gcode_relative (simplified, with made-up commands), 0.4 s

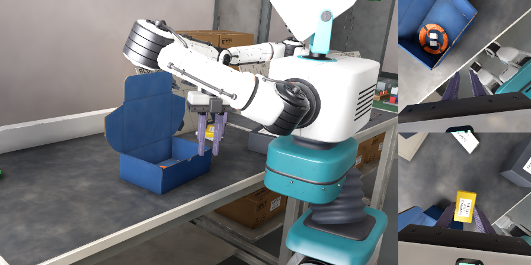R 450 -157 907, 0 0 -100, -91 -42 0, 54. L 300 118 942, 0 0 -100, -67 -74 0, 30. Base. Camera -281 1076 1350, 52 -80 -30, -83 -56 7

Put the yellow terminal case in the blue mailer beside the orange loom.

T1 G91 G1 X-7.6 Y44.9 Z7.8 A-0.2 B-0.3 C16.6 S43.1
